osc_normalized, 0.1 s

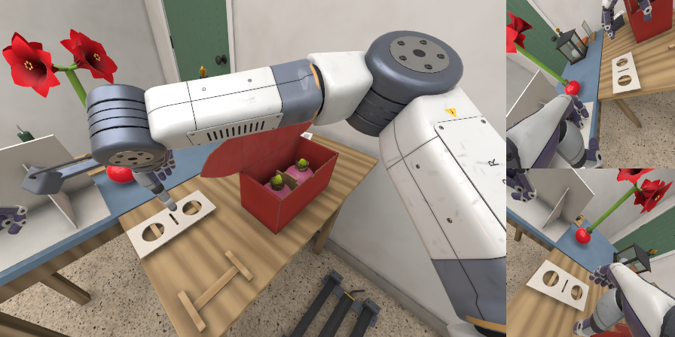R 434 166 994, 7 -13 -99, 84 54 -1, 82, tips 15 -2 124, 21 95 126, 4 95 125, -13 96 121, -27 93 108. L 344 441 958, 1 0 -100, -94 34 -1, 25, tips 16 -19 107, 17 -75 107, 6 -43 74, -10 -40 66, -21 -39 59. Base. Head -4 40. Camera 135 -5 1296, 76 -5 -64, -6 -100 0

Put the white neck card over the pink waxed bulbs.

[0.046, 0.041, -0.128, -0.004, 0.002, 0.032, -0.71, 0.000, 0.000, 0.000, 0.000, 0.000, 0.000, 0.000, 0.000, 0.000, 0.000, 0.000, 0.000, 0.000, 0.000, 0.000, 0.000, 0.000, 0.000, 0.000, 0.000, 0.000, 0.49, 0.000, 0.000, 0.000, 0.000, 0.000, 0.000, 0.000, 0.000, 0.000, 0.000, 0.000, 0.000, 0.000, 0.000, 0.000, 0.000, 0.000, 0.000, 0.000, 0.000]
